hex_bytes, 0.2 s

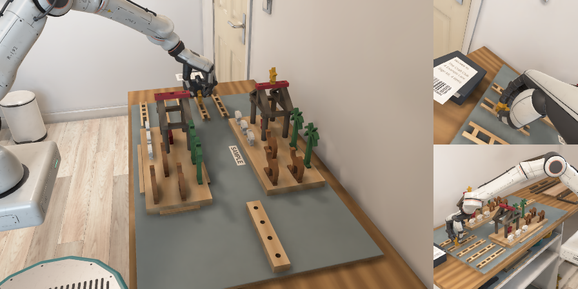R -76 559 1250, 0 100 0, 97 0 23, 19, tips 22 46 177, 34 87 178, 9 87 178, -14 57 94, -31 55 85. Base. Camera 630, -1 54 84, 100 1 0

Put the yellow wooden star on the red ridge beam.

7F87FD80B800800800EAF8028358008007D68018007C9801800800800800800800800800800
